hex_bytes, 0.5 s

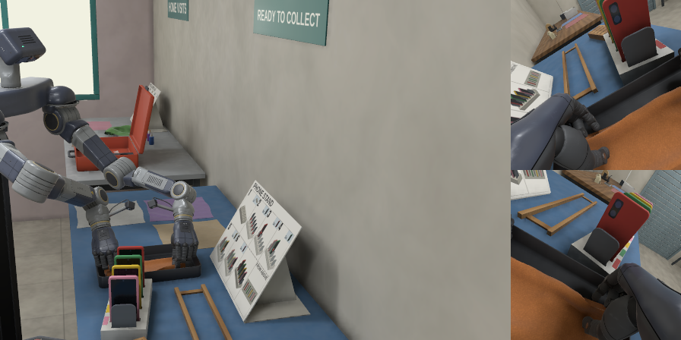R -391 794 1573, 19 98 -2, 32 -9 -94, 14, tips 15 26 124, 15 68 125, 6 43 75, -10 40 66, -22 39 60. L -220 794 1630, -14 98 -13, -32 8 95, 15, tips 15 -26 124, 15 -68 126, 6 -43 75, -10 -40 66, -22 -39 59. Base. Camera 820, 1 28 96, 100 -4 0

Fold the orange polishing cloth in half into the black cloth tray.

7FD800814800800800F767FE86A7FD8067AC8028008008008008008008008008007F9800823800800800FE580679A7FD8168967FF800800800800800800800800800800800800
